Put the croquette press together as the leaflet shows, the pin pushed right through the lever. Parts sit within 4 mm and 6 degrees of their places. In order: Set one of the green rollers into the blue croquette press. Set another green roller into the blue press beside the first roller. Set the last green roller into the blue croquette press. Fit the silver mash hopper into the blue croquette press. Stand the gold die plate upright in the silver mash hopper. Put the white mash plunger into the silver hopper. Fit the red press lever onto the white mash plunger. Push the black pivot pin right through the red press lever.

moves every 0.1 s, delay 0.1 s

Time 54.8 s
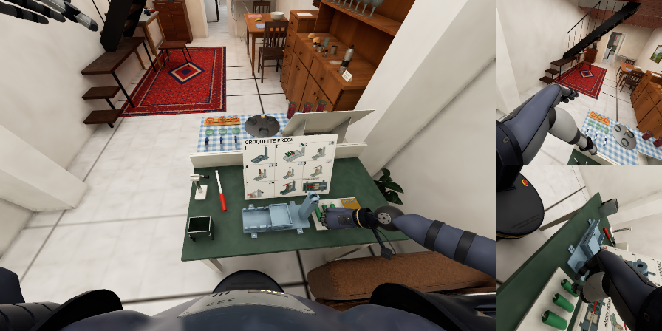C552 R582667308509590544401513493001t515535624i516559625m506544571r490540564l478539558e637574238 L431515341546565560571513431096t515512623i521394624m504394625r487393622l472396602e375547277 E499552

Rm500500502r500500502
Rm500500502r500500502
hold
Rm500500501
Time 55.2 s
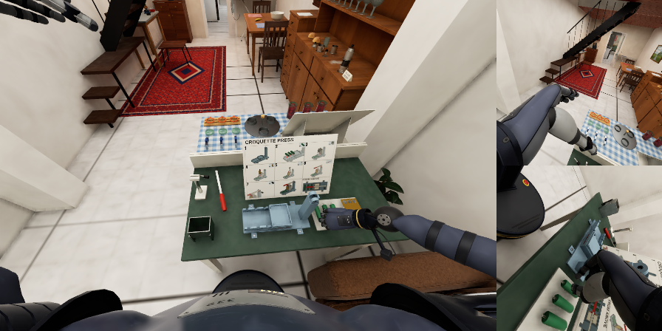C552 R582668307509590543401513493002t515534624i516559625m506543573r490540566l478539559e637574237 L431515341546565560571513431096t515512623i521394624m504394625r487393622l472396602e374547277 E499552

R500500501t500493500i499507500
R500502507500500502500t500491500i499508500
R500504514500500504500i499507500
R500506522499500506500
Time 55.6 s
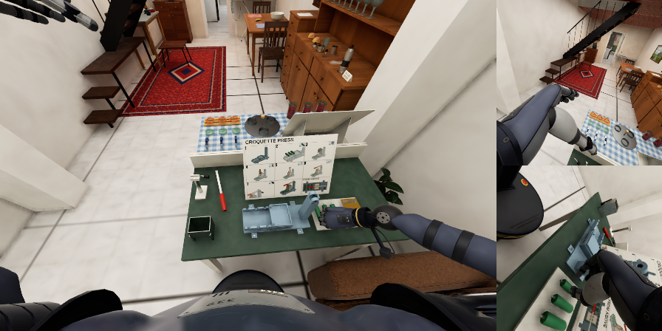C552 R582668310507590543401512493012t515527624i515566625m506543574r490540566l478539559e637576238 L431515341546565560571513431096t515512623i521394624m504394625r487393622l472396602e374547277 E499552

R500508526499500508500
R499509524499500507500
R499510517500500505500
R500507509
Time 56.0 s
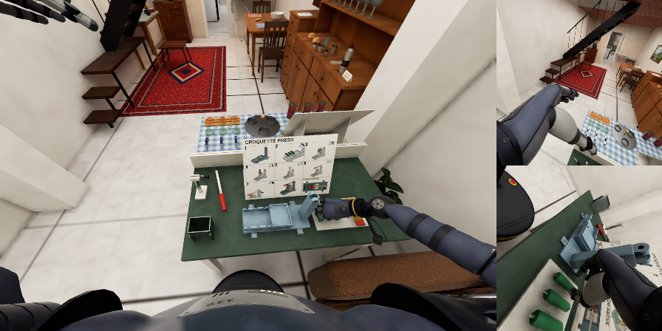C552 R582672320498591542400501493015t515525624i515568625m506543574r490540566l478539559e632587240 L431515340546565560571513431096t515512623i521394624m504394625r487393622l472396602e374547277 E499552

R500504502
R500502500500500500500
hold
R500500500
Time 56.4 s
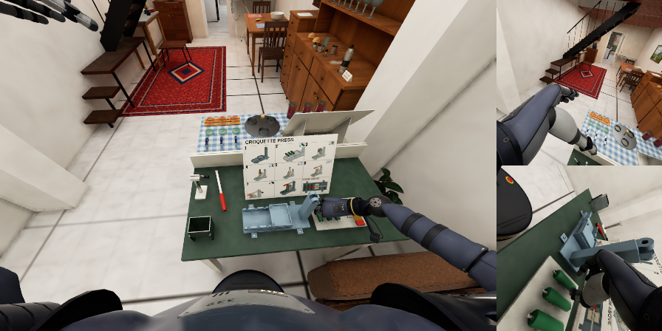C552 R582674321497590543400500493015t515525624i515568625m506543574r490540566l478539559e630591241 L431515341546565560571513431096t515512623i521394624m504394625r487393622l472396602e374547277 E499552

hold
R500501499
R500505499
R500510500500499500500
R500515501
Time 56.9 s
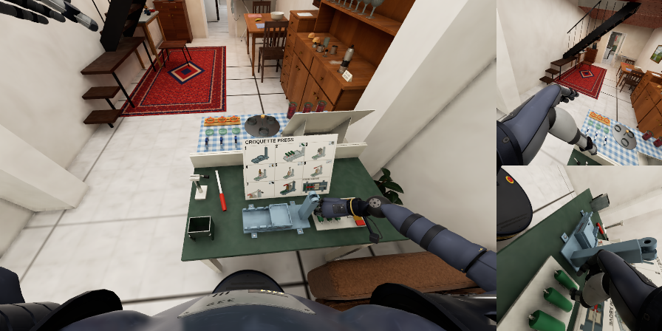C552 R582676321497590542400500492015t515525624i515568625m506543574r490540566l478539559e629593241 L431515341546565560571513431096t515512623i521394624m504394625r487393622l472396602e374547277 E499552

R500517501
R500513501
R500506500
hold
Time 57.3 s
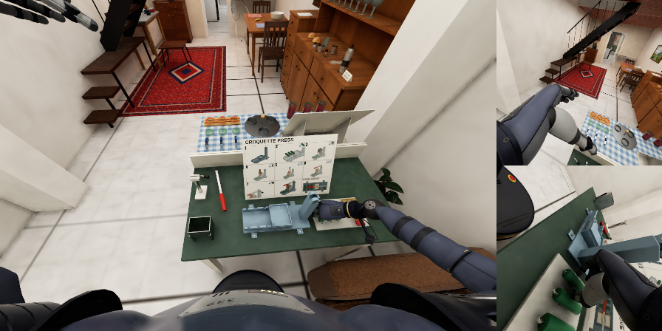C552 R582681321496590542400500492015t515526624i515568625m506543574r490540566l478539559e627596241 L431515341546565560571513431096t515512623i521394624m504394625r487393622l472396602e374547277 E499552

R500501500499500500500t500500501
hold
R500500500
Rt500505500i500496500
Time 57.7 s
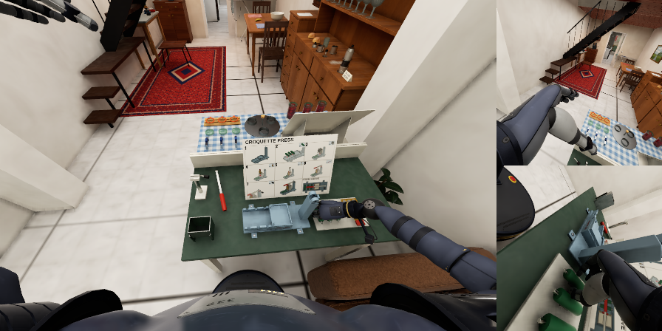C552 R582682321497591542400500492014t515526625i515568625m506543574r490540566l478539559e627597242 L431515341546565560571513431096t515512623i521394624m504394625r487393622l472396602e374547277 E499552

Rt500506500
Ri500496500
Rt499500500
Rt500505498i501495498
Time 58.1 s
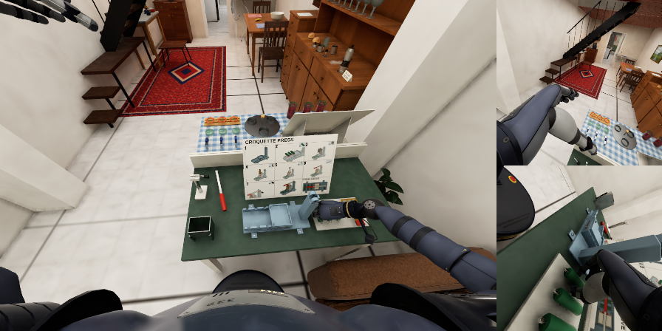C552 R582681321497591542400500492009t515530625i515565626m506543574r490540566l478539559e627597242 L431515341546565560571513431096t515512623i521394624m504394625r487393622l472396602e374547277 E499552

Rt501512496i502489496m500500497r500500497l501500498
Rt502518494i502484495
Rm500500497r500500497l501500497
Rm500500497r500500497
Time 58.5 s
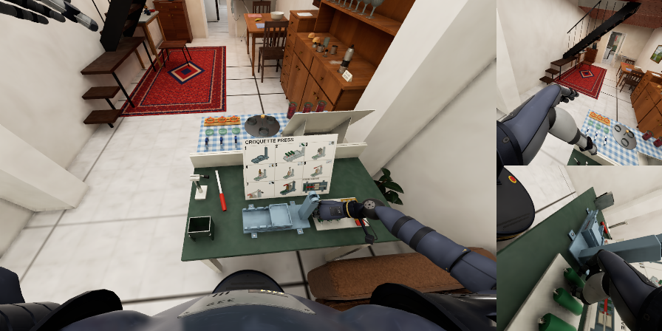C552 R582682321496591542400500492007t515532624i515563625m506544572r490540563l479539557e627597241 L431515341546565560571513431096t515512623i521394624m504394625r487393622l472396602e374547277 E499552

Rm500500497l501500498
Rm500500497r500500497l500500498
hold
Rm500500497r500501497l500500498
R500499500
R500496500m500500497r500501498l500501498
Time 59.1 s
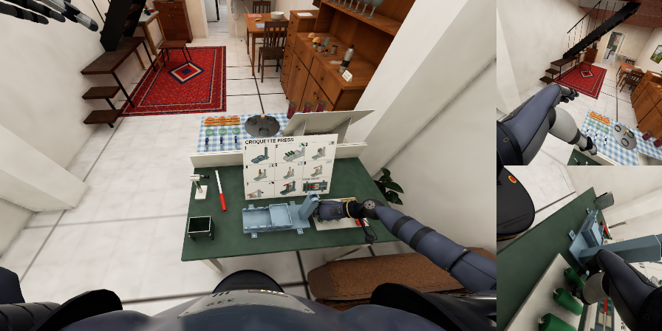C552 R582681321496591542400500492007t515532624i515563625m507544567r490540559l479539554e627597241 L431515341546565560571513431096t515512623i521394624m504394625r487393622l472396602e374547277 E499552

R501491498500500499500
R502484492501500497500
R502479485501500495500m500501498r499501499l500501499
R501478475500500493500
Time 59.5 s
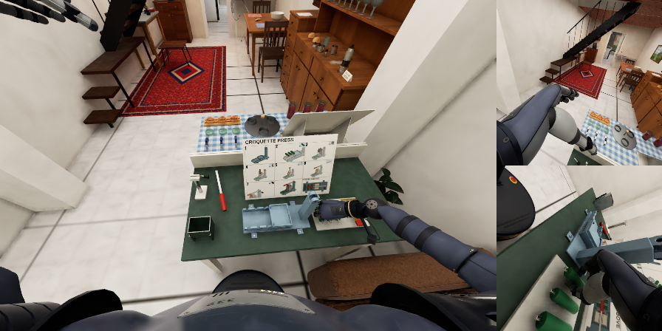C552 R582678320498591542400502492007t515532624i515563625m507544564r490541557l478540552e629593240 L431515341546565560571513431096t515512623i521394624m504394625r487393622l472396602e374547277 E499552

R496479468500500491500
R488482466501500490500r500501499l500501499
R481485467501499490500
R473489472500499490500
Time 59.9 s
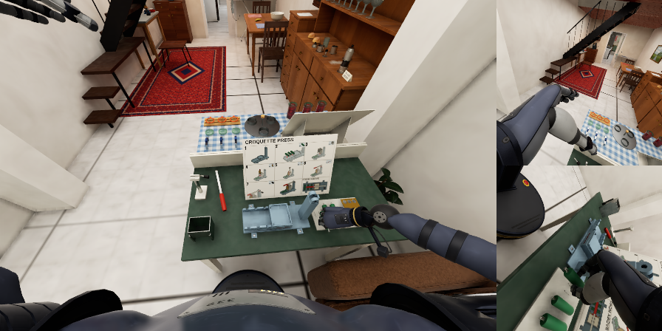C552 R580669308510590543401515492007t515532624i515563625m507545562r490542556l478541551e636577238 L431515341546565560571514431096t515512623i521394624m504394625r487393622l472396602e374547277 E499552

R468492479501500490500
R463494488501501490500
R457495496501501489500
R453496505502500488500
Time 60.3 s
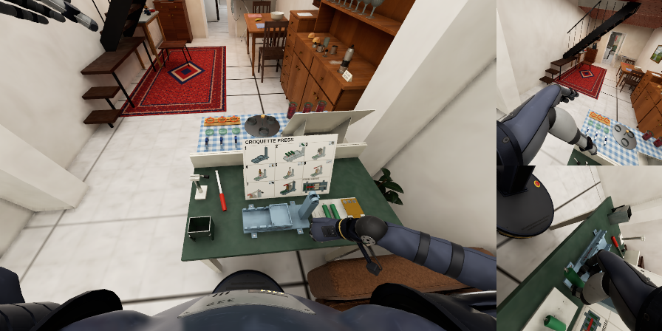C552 R567665298523587544405530492007t515532624i515563625m507545562r490543556l478542550e634583236 L431515341546565560571513431096t515512623i521394624m504394625r487393622l472396602e374547277 E499552

R452497511502500487500
R452498515501500487500
R453500517501500487500
R455504518501500488500
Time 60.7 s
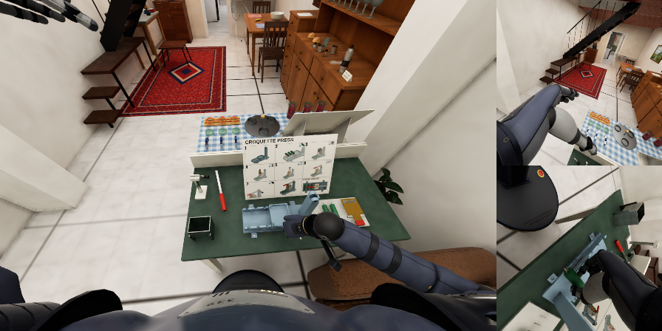C552 R547663302539580546412547493007t515532624i515563625m507545562r490543556l478542550e615611242 L431515341546565560571514431096t515512623i521394624m504394625r487393622l472396602e374547277 E499552

R456509520501500488500
R460514520501500488500
R465518520501500490500
R474518516501500492500
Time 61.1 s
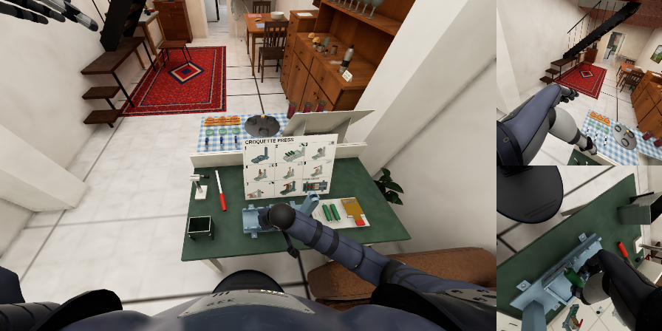C552 R529667311553571546422563494007t515532624i515563625m507545562r490543556l478542550e590626257 L431515341546565560571514431096t515512623i521394624m504394625r487393622l472396602e374547277 E499552

R482516511500499495500
R491512506500499498500
R497507502
hold
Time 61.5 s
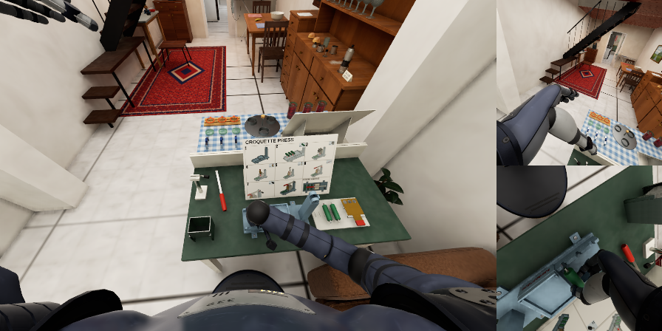C552 R521673317559565547428569494007t515532624i515563625m507545562r490543556l478542550e578628262 L431515341546565560571513431096t515512623i521394624m504394625r487393622l472396602e375547277 E499552

R500501499500500500500
hold
hold
R501500500
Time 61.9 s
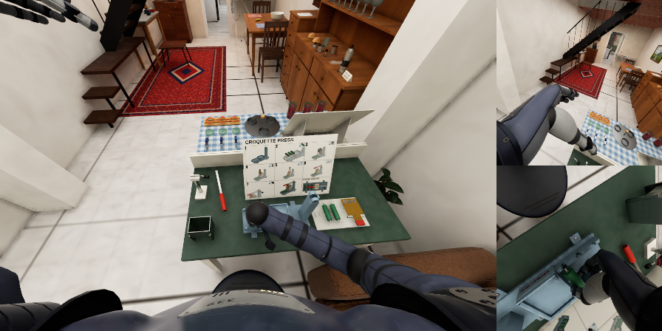C552 R520674317559565547428570494007t515532624i515563625m507545562r490543556l478542550e577628262 L431515341546565560571513431096t515512623i521394624m504394625r487393622l472396602e374547277 E499552

R502502500
R503505500
R502507500
R500507500
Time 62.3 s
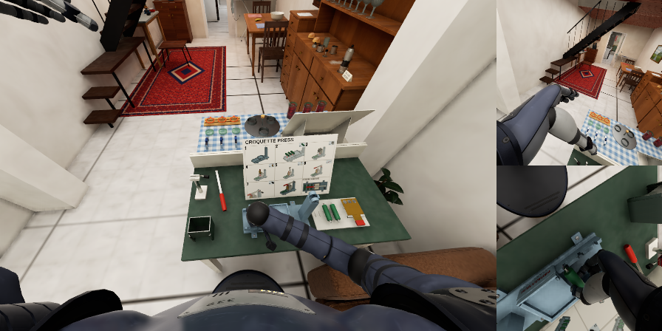C552 R521676317559565547428569494007t515532624i515563625m507545562r490543556l478542550e578628262 L431515341546565560571513431096t515512623i521394624m504394625r487393622l472396602e374547277 E499552

R499507500
R500506500
R500505500
R500503500
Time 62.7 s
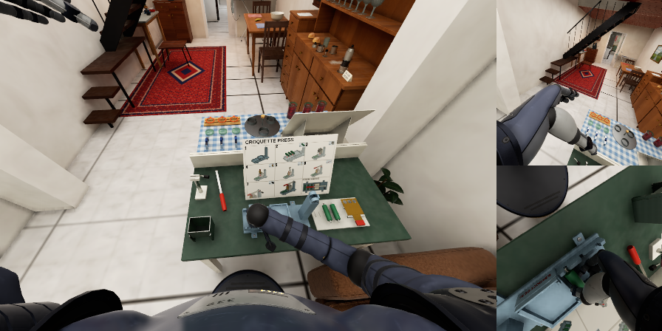C552 R521678317559565547428570494007t515531624i515563625m507545562r490543556l478542550e578628261 L431515341546565560571513431096t515512623i521394624m504394625r487393622l472396602e374547277 E499552

R501503500
hold
hold
R500500501
hold
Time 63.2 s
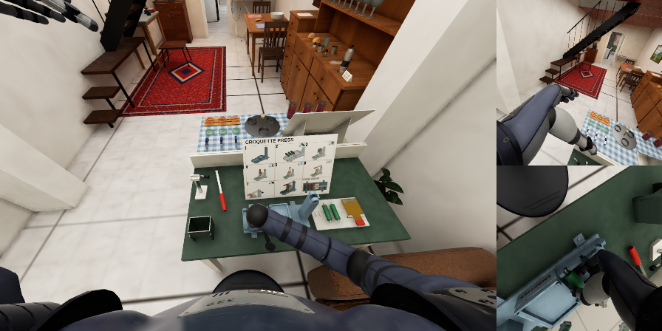C552 R521679317560565547429570494008t515530624i515562625m507545562r490543556l478542550e578628262 L431515341546565560571513431096t515512623i521394624m504394625r487393622l472396602e374547277 E499552

hold
hold
R500500500
hold
hold
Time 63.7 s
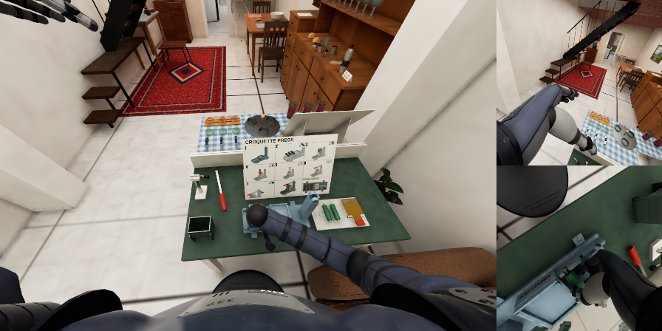C552 R521679317559565547428570494008t515531624i515562625m507545562r490543556l478542550e577628261 L431515341546565560571513431096t515512623i521394624m504394625r487393622l472396602e374547277 E499552

hold
hold
Rt501509498i501493498
Rt500499500i500499500
Rt500498500i500501500
Rt500497500i500502500
Ri500502500
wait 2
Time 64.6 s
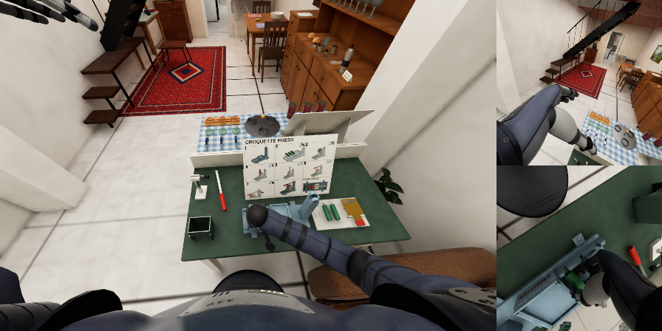C552 R521679317559565547428569494012t515527624i515565625m507545562r490543556l478542550e577628261 L431515341546565560571513431096t515512623i521394624m504394625r487393622l472396602e374547277 E499552

hold
hold
hold
R498498500i500501499
R496495500
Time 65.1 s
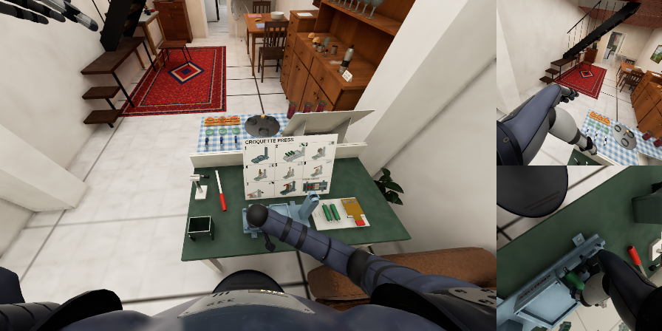C552 R521679317559565547428569494013t515527624i515565625m507545562r490543556l478542550e577628261 L431515341546565560571513431096t515512623i521394624m504394625r487393622l472396602e374547277 E499552

R492484498500500501500t500499500m500500501r500500501l500500501
R490472495500500502500i500501501m500499506r500499504l501498504
R492459492500500504500i500501501m500500507l501497504
R495449490500500505500m500500506r500498506l500499503
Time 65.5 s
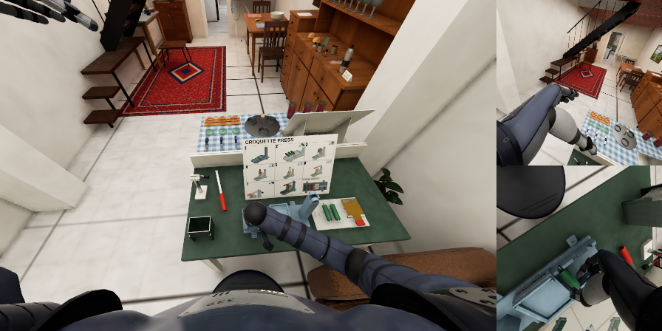C552 R518672316558566547427568494014t515527624i515567625m507544564r490542557l478541552e576628262 L431515341546565560571513431096t515512623i521394624m504394625r487393622l472396602e374547277 E499552

R498443488499501506500m500501504r500500504l500500502
R501441488499501506500m500500502r500500504
R509446490499500506500m499500502r500500502l501500502
R518454492499500506500m499500502r500500502
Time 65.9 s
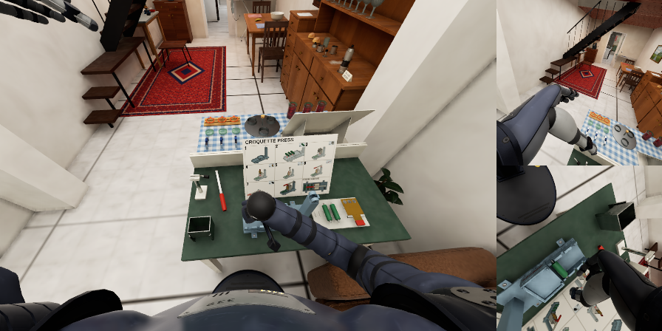C552 R516648311552571547421561494015t515526624i515567625m507544571r490541563l478540556e576627265 L431515341546565560571513431096t515512623i521394624m504394625r487393622l472396602e374547277 E499552

R532468496499501506500m500500502r500500502l500500502
R545482501499501507500m500500502l500500502e539493484
R556492504499500507500r500499501e552489472
R562498505499500506500
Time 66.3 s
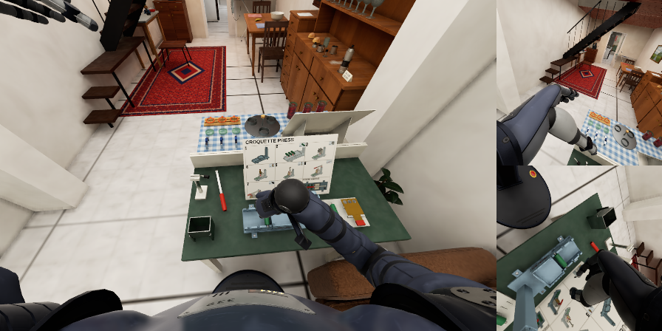C552 R529634309544577546415552493014t515526624i515567625m506544573r490541566l478540558e587625263 L431515341546565560571513431096t515512623i521394624m504394625r487393622l472396602e375547277 E499552

R564500506499501506500m500500501l501500501
R563500506499500507500e556468456
R563500506500500507500l500499501e548464454
R563500506500501506500e539463456
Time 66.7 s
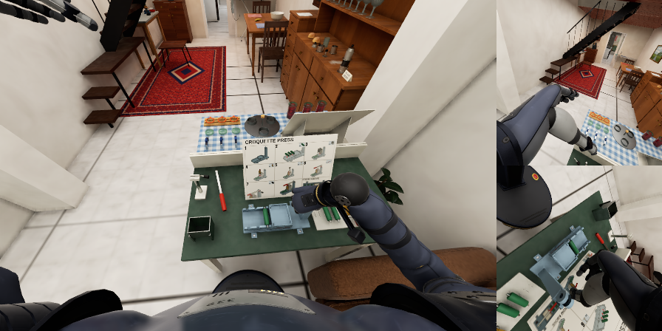C552 R559633311534583545409541492014t515526624i515567625m506544574r490540566l479540559e616610240 L431515341546565560571513431096t515512623i521394624m504394625r487393622l472396602e374547277 E499552

R561501506500500506500e528468461
R557505507500500507500e516478467
R546516509499501507500e504492477
R534528511499501506500e496503488
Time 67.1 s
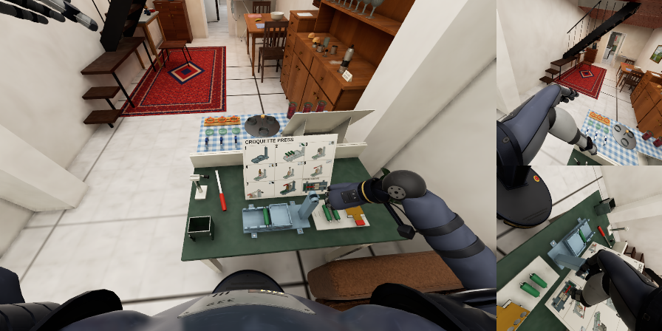C552 R581634313526586545406533492014t515526624i515567625m506544574r490540566l478539560e624600228 L431515341546565560571513431096t515512623i521394624m504394625r487393622l472396602e374547277 E499552

R519542512500500506500e490513496
R508552513500500506500e485520502
R502556513500500506500
R500553512500500506500
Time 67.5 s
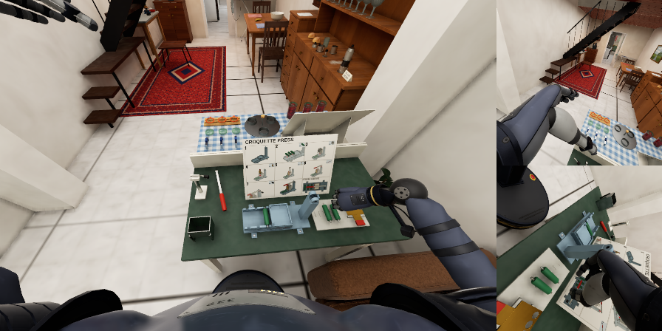C552 R591651318517588544403523493014t515526624i515567625m506544574r490540566l478539560e620605226 L431515341546565560571513431096t515512623i521394624m504394625r487393622l472396602e374547277 E499552

R499544509500500504500
R499532506500500503500
R500519503
R500509500
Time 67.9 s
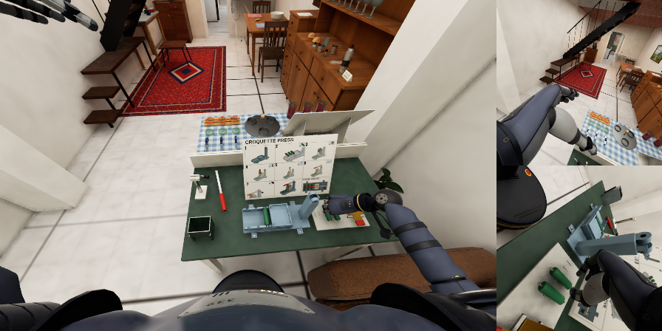C552 R591671322511589543402516492014t515526624i515567625m506544574r490540566l478539560e614612229 L431515340546565560571513431096t515512623i521394624m504394625r487393622l472396602e374547277 E499552

hold
hold
R500500500
hold
R500501500
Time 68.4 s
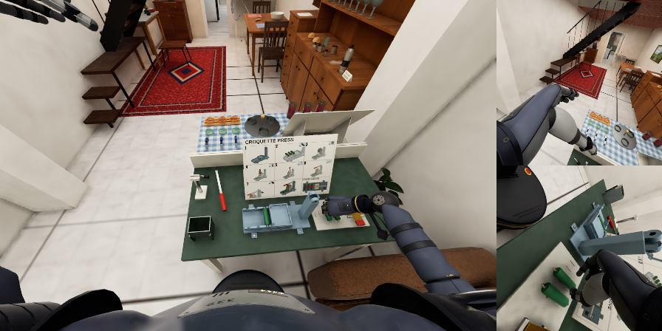C552 R591673323511589543402516492014t515526624i515567625m506544574r490540566l478539560e613613230 L431515341546565560571513431096t515512623i521394624m504394625r487393622l472396602e374547277 E499552

R500504500
R500509500
R501514500
R501518500
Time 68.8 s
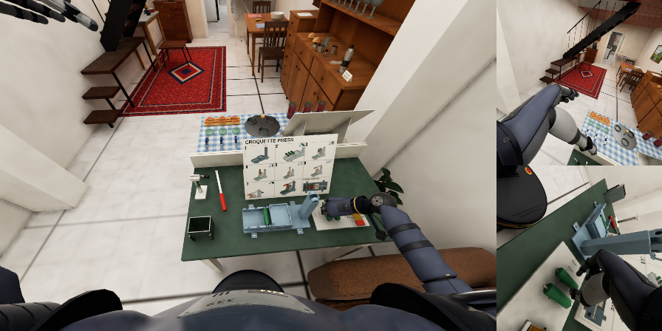C552 R591677323511589543402516493014t515526624i515567625m506544574r490540566l478539560e612614230 L431515341546565560571513431096t515512623i521394624m504394625r487393622l472396602e374547277 E499552

R501514500
R500508500
R500503500
Ri500501500
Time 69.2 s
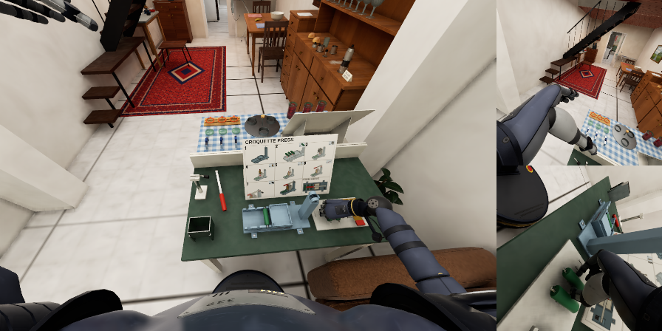C552 R591681323511589544401515492014t515526624i515567625m506544574r490540566l478539560e611615231 L431515341546565560571513431096t515512623i521394624m504394625r487393622l472396602e374547277 E499552

hold
hold
Rt500504500i500497500
hold
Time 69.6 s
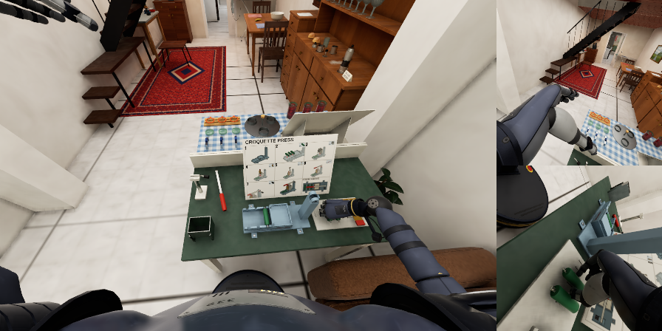C552 R592681323511589544401515493014t515526624i515567625m506544574r490540566l478539560e611616231 L431515341546565560571513431096t515512623i521394624m504394625r487393622l472396602e374547277 E499552

Rt500504500i500496500
Rt500504500i500496500
Rt500499500i500496500
Rt501505499i501495499m500500499r500500499l501500499
Rt501512497i502490497m500500497r500500497l501500497
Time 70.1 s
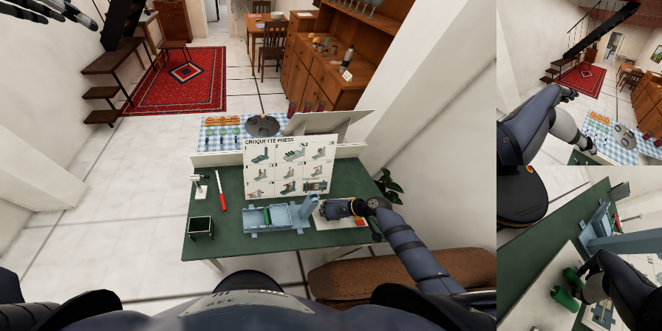C552 R592681323511589544401515492010t515529625i515564626m506544574r490540566l478539560e611615231 L431515341546565560571513431096t515512623i521394624m504394625r487393622l472396602e374547277 E499552

Rt502515495i502488496
Rt501509498i501494498m500500497r500500497l501500497
Rt501506498i501495498m500500497r500500497l501501497
Rm500500497r500500497
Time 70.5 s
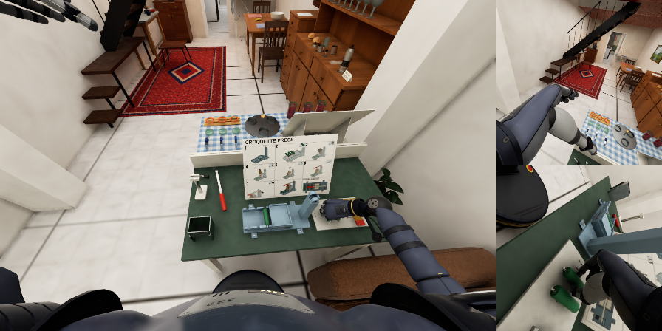C552 R592681323511589544402516493008t515531624i516563625m506544570r490540562l479539556e611615231 L431515341546565560571513431096t515512623i521394624m504394625r487393622l472396602e374547277 E499552

Rm500500497r500500497l500500498
Rm500500497r500500497l500500498
R500498500
R500495500i500495499m500500497r500501498l500501499
R500486500
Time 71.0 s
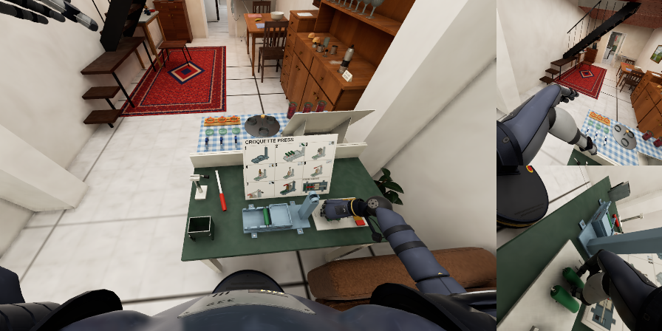C552 R592681323511589543402516493008t515531624i516563625m506544566r490540558l479540553e611615231 L431515341546565560571513431096t515512623i521394624m504394625r487393622l472396602e374547277 E499552

R499474500
R498462500i501493499r499502499l500501499e510490498
R497451500e513487498
R496444499t500507499i501492498m500501499e516484500
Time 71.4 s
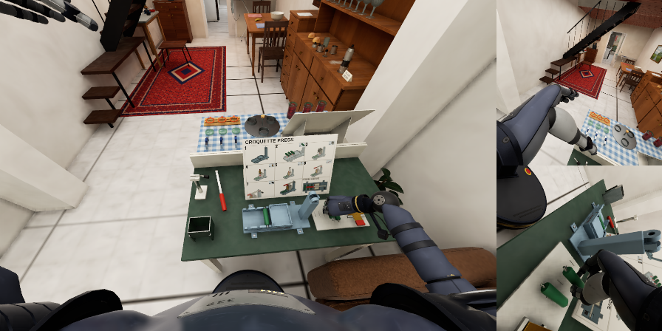C552 R591671323511589544402516493008t515531624i515564625m507544564r490541557l479541552e614612230 L431515341546565560571513431096t515512623i521394624m504394625r487393622l472396602e374547277 E499552

R495441499t500509498i501491497r500501499e516483503
R495439500t501511497i502489496e516482507
R495438501t501513496i502488496m500500499e515482511
R492442500t501514496i502487496
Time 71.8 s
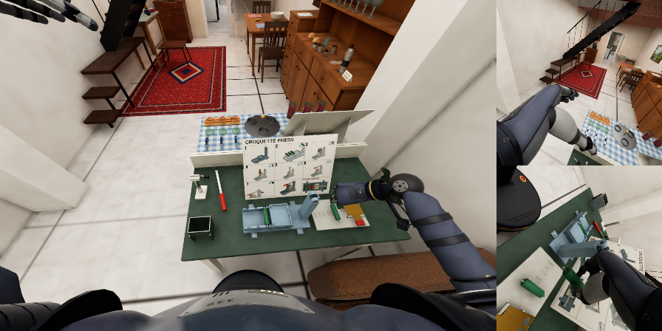C552 R589645322511589544402516493008t515531624i516563625m507545563r490543556l478541552e621605230 L431515341546565560571513431096t515512623i521394624m504394625r487393622l472396602e374547277 E499552

R487448499499499501500t502516495i502485495l500501499
R478458498
R465471497
R453484496t501513496i502487496
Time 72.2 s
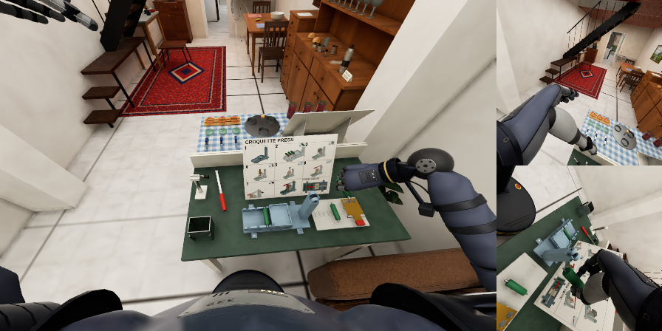C552 R583622322510590543402515492007t515532624i516563625m507545563r490543556l478542551e626598237 L431515341546565560571514431096t515512623i521394624m504394625r487393622l472396602e374547277 E499552

R445494495t501512497i502489497e488513526
R440499495t501513496i502487496e480521530
R438500494t501512497i501488497e473524533
R441503495t501513496i501486496
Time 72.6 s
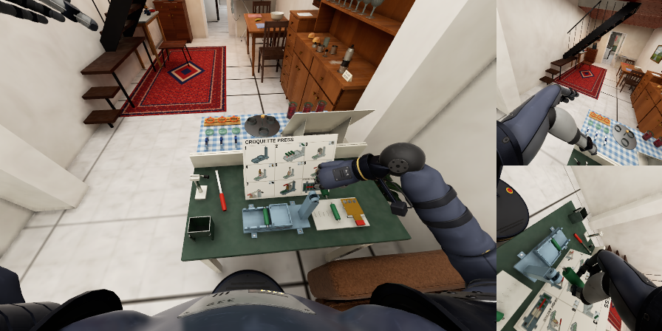C552 R560618320511590543402515492007t515532624i516563625m507545563r490543556l478542551e621603249 L431515341546565560571514431096t515512623i521394624m504394625r487393622l472396602e374547277 E499552

R445511495t501515495i502485495
R453522495500500501500t502516495i503484494
R461534496
R468545496e477524485
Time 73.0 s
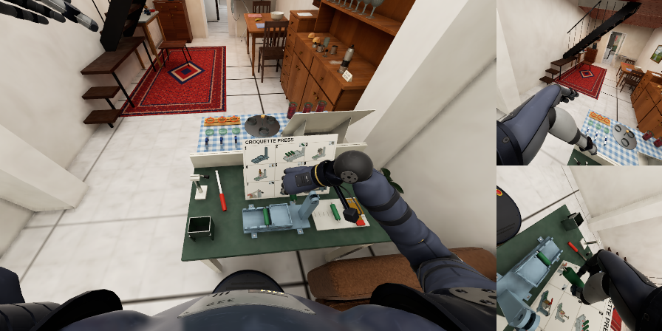C552 R536623318510590543401515492007t515532624i515563625m507545562r490543556l478542551e608613260 L431515341546565560571513431096t515512623i521394624m504394625r487393622l472396602e374547277 E499552

R473552496501500501500e479522479
R475556497e482519478
R476557497e481516481
R476556497
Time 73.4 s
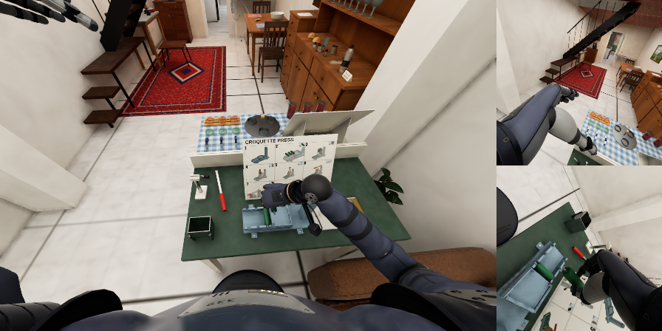C552 R523645317510590543401515492007t516532624i516563625m507545562r490543556l478542551e598622253 L431515341546565560571513431096t515512623i521394624m504394625r487393622l472396602e374547277 E499552

R478553498
R483545498500500501500
R489534498
R495523498
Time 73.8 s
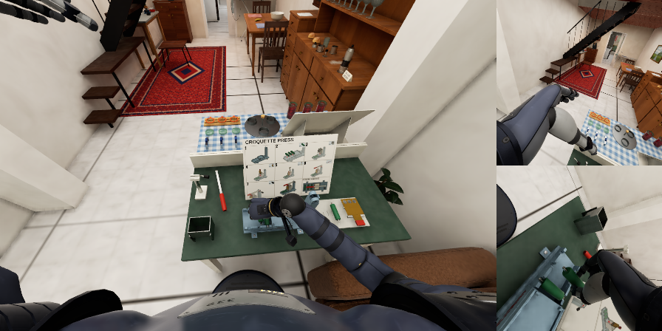C552 R513667317510590543401514492007t516532624i516563625m507545562r490543556l478542551e590627248 L431515341546565560571513431096t515512623i521394624m504394625r487393622l472396602e374547277 E499552

R499512499
R500505500t501513496i502487496
Rt500508498i501492498
Rt500506498i500494498
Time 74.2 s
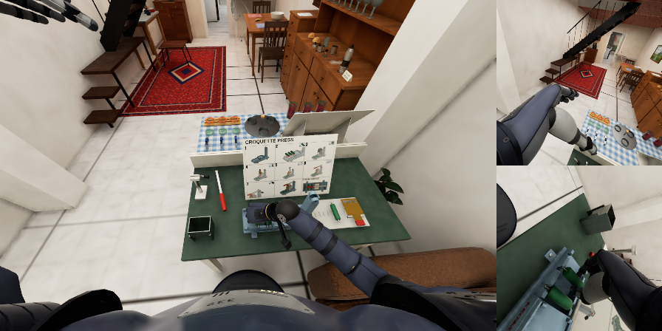C552 R511673316509590543401514492007t516532624i516563625m507545562r490543556l478542551e588628247 L431515341546565560571513431096t515512623i521394624m504394625r487393622l472396602e374547277 E499552

Rm500500501
Rl501499501
R501501500
R501504500
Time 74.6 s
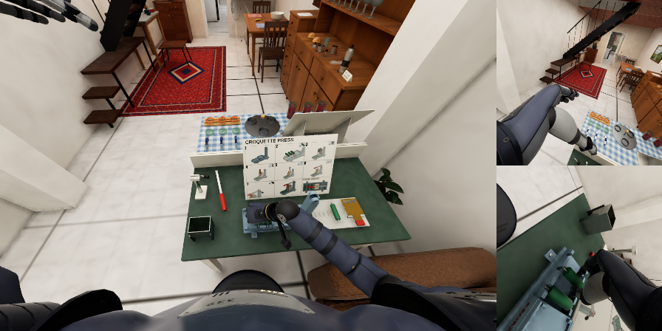C552 R511674316509590543401514492008t515531624i515563625m507545563r490543556l478542551e588628247 L431515341546565560571513431096t515512623i521394624m504394625r487393622l472396602e374547277 E499552

R501506501500501500500
R501507500
R501507500
R500507500
